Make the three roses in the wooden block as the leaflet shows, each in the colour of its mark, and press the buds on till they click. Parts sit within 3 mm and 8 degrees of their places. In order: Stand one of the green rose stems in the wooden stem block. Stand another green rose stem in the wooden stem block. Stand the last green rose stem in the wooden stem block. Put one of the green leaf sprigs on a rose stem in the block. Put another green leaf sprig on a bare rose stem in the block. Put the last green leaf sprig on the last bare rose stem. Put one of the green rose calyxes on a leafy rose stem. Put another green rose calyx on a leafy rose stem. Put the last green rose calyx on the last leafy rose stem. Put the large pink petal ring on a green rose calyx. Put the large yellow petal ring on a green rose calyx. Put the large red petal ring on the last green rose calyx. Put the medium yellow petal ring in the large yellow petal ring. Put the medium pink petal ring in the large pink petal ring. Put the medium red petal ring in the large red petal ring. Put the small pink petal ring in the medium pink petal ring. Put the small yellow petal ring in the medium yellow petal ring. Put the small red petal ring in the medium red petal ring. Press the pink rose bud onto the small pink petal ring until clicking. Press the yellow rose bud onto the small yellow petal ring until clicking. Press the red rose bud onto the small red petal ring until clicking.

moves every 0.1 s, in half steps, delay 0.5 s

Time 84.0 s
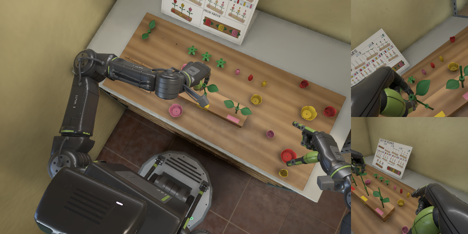C575 R561688269450585518521492597072t515488623i516605624m506544574r490540566l478539560e565670166 L497701323511599494441502419001t515464624i516441625m507456565r490458558l478459552e407673332

hold
L497514501
L497532501
L497546501
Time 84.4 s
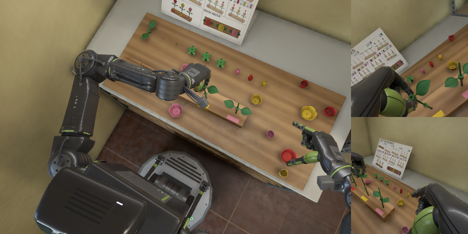C575 R561688269450585518521492597072t515488623i516605624m506544574r490540566l478539560e565670166 L497704323511599494441502419001t515464624i516441625m507456565r490458558l478459552e407674332

L497552501501500498500
L498552499e494526498
L498548499e496518498
L500534500e496520498
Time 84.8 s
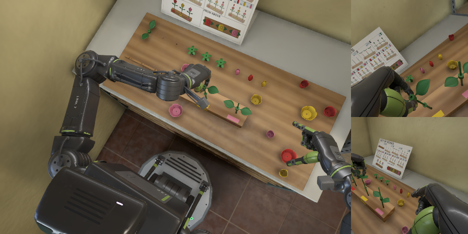C575 R561688269450585518521492597072t515488623i516605624m506544574r490540566l478539560e565670166 L497707323510599494441502419001t515464624i516441625m507456565r490457557l479459552e407676332

L498524499t502494499i501505499e501514498
L498510499t500498500i500502500e498508499
Lt500501500i500499500e500502500
Lt500503500i500497500
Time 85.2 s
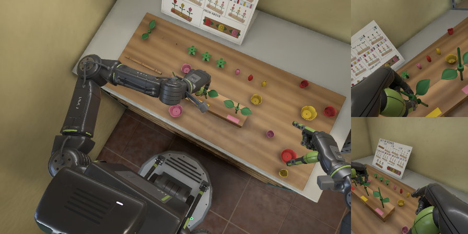C575 R561688269450585518521492597072t515488623i516605624m506544574r490540566l478539560e565671166 L497719323511599495441502419001t515464624i516441625m507456565r490457557l479459552e405682332

Lt500505499i500495499
Lt500507500i499494500m500501504r500500502l500501503
Li499496500m500501505r500503504l500501504
Lt500503500m500500504r500502506l500501503
